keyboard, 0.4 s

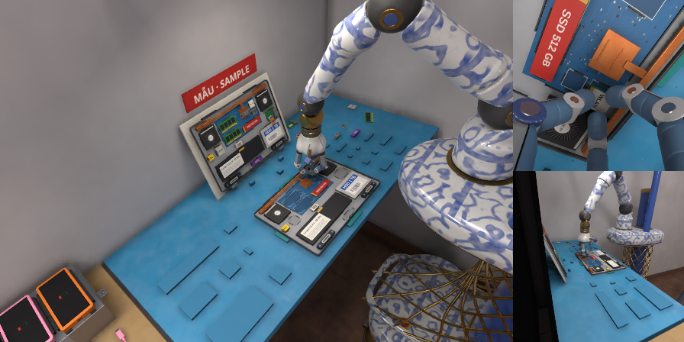R 91 737 800, 0 100 1, -73 0 68, 14, tips 0 -12 146, 14 7 147, -15 7 147. Base. Camera 775, -8 67 74, 99 12 0

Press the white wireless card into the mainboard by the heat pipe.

> f6 w1 x14
